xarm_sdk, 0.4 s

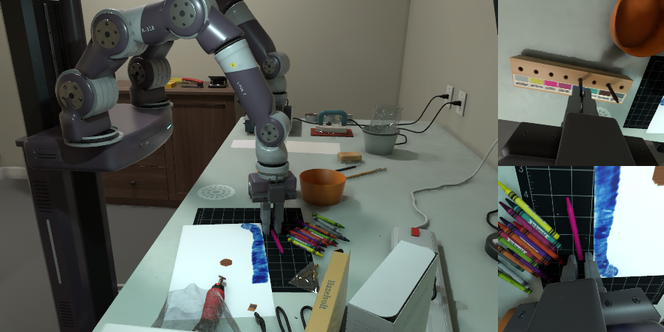R 480 -244 14, 0 0 -100, -95 -32 0, 16. L 461 42 111, 0 0 -100, 0 -100 0, 7. Base. Camera 539 -1031 442, -13 93 -34, 99 13 -1
right.set_servo_cartesian([479.5, -244.0, 14.0, 179.9, 0.0, -71.5])
right.set_gripper_position(143)
left.set_servo_cartesian([461.4, 42.4, 110.6, -179.8, 0.1, 0.2])
left.set_gripper_position(63)
base.move(0.0, 0.0, 0.0)

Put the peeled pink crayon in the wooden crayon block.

right.set_servo_cartesian([479.4, -244.3, 13.9, 179.9, 0.0, -71.6])
right.set_gripper_position(23)
left.set_servo_cartesian([461.9, 42.8, 96.5, -179.8, 0.0, 0.2])
left.set_gripper_position(59)
base.move(-0.1, 0.0, 0.0)
